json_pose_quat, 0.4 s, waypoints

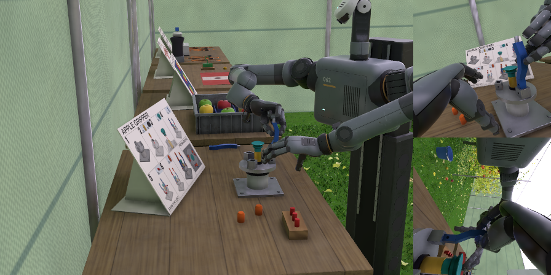R 416 -12 1046, 44 74 -50, -74 62 25, 2, tips 17 34 123, 25 59 125, 6 45 64, -14 43 57. L 472 85 985, 15 -61 -78, -80 39 -46, 96, tips 17 13 122, 29 -106 123, 6 -107 125, -18 -107 121. Base. Camera 1458 1175 1510, -52 -80 -29, -83 55 -2
{"right": {"position": [0.416, -0.012, 1.046], "rotation": [0.392, -0.311, 0.809, 0.308], "gripper": 0.002, "thumb": [0.017, 0.034, 0.123], "index": [0.025, 0.059, 0.125], "middle": [0.006, 0.045, 0.064], "ring": [-0.014, 0.043, 0.057]}, "left": {"position": [0.472, 0.085, 0.985], "rotation": [0.082, 0.448, -0.831, 0.320], "gripper": 0.096, "thumb": [0.017, 0.013, 0.122], "index": [0.029, -0.106, 0.123], "middle": [0.006, -0.107, 0.125], "ring": [-0.018, -0.107, 0.121]}, "base": [0.000, 0.000, 0.000]}

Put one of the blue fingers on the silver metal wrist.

{"right": {"position": [0.416, -0.013, 1.043], "gripper": 0.001, "thumb": [0.018, 0.040, 0.122], "index": [0.024, 0.053, 0.123], "ring": [-0.014, 0.042, 0.057]}}
